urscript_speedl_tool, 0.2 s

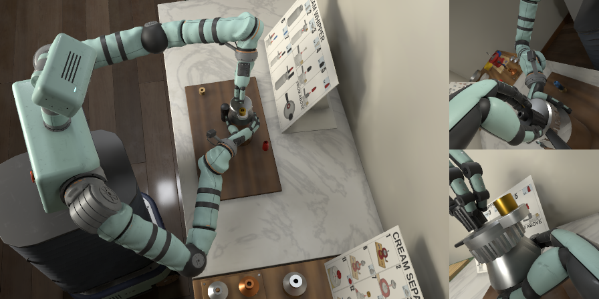R 16 1335 848, -7 24 97, 100 0 8, 74, tips 13 -3 104, 18 82 105, 4 83 106. L 15 1233 866, -1 100 -1, 8 1 100, 28, tips 14 -19 105, 20 -60 105, 6 -60 105. Base. Camera 1469, -2 88 48, 100 3 0

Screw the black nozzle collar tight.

speedl(in_tool([0.001, -0.001, 0.003, 0.00, 0.00, 0.00]), a=5) # right
rq_move(69) # right
set_thumb([0.000, 0.000, 0.000]) # right
set_index([0.000, 0.000, 0.000]) # right
set_middle([0.000, 0.000, 0.000]) # right
speedl(in_tool([0.005, 0.002, 0.001, 0.00, -0.01, -1.67]), a=5) # left
rq_move(150) # left
set_thumb([-0.005, 0.002, -0.005]) # left
set_index([0.000, 0.000, -0.005]) # left
set_middle([0.000, 0.000, 0.000]) # left
set_base([0.000, 0.000, 0.00])
